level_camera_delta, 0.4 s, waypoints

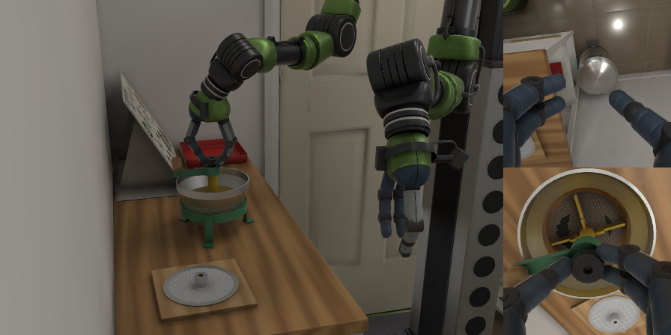R -92 396 1173, 1 100 0, 97 -1 -22, 21, tips 0 -20 144, 12 17 146, -12 18 146. L 207 361 715, 0 100 0, 3 0 -100, 39, tips 0 29 146, 12 -28 147, -12 -27 147. Base. Camera 569, 0 34 94, 100 1 0

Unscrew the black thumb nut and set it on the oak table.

R501499498499408502485t500506498i500496499m500496499 L500500500500500500501t500500500i500500500m500500500 B500500500
